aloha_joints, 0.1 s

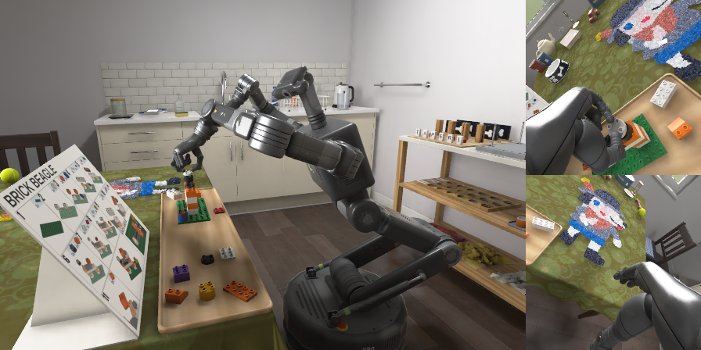R joints 146 62 -79 120 -87 99 -121, 474 -244 206, 0 0 -100, 100 0 0, 96, tips 15 -12 123, 21 106 124, 4 106 125, -13 107 122, -28 104 102. L joints 136 34 -94 100 77 -84 72, 616 113 118, -1 0 -100, -100 -9 2, 8, tips 18 -30 107, 18 -61 108, 6 -45 62, -10 -42 56, -22 -42 51. Torso joints 67. Base. Camera 507 1195 403, -13 -96 -27, -99 14 -2
[2.378, 0.586, -1.638, 1.744, 1.348, -1.469, 1.252, 0.08, 0.018, -0.030, 0.107, 0.018, -0.061, 0.108, 0.006, -0.045, 0.062, -0.010, -0.042, 0.056, -0.022, -0.042, 0.051, 2.552, 1.078, -1.372, 2.098, -1.511, 1.719, -2.120, 1.00, 0.015, -0.012, 0.123, 0.021, 0.106, 0.124, 0.004, 0.106, 0.125, -0.013, 0.107, 0.122, -0.028, 0.104, 0.102, 0.067, 0.000, 0.000, 0.000]

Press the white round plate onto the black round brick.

[2.374, 0.588, -1.640, 1.753, 1.342, -1.468, 1.262, 0.00, 0.017, -0.040, 0.101, 0.020, -0.050, 0.102, 0.006, -0.045, 0.062, -0.010, -0.043, 0.056, -0.022, -0.042, 0.051, 2.552, 1.078, -1.372, 2.098, -1.511, 1.720, -2.120, 1.00, 0.015, -0.012, 0.123, 0.021, 0.106, 0.124, 0.004, 0.106, 0.125, -0.013, 0.107, 0.122, -0.028, 0.104, 0.102, 0.067, 0.000, 0.000, 0.000]
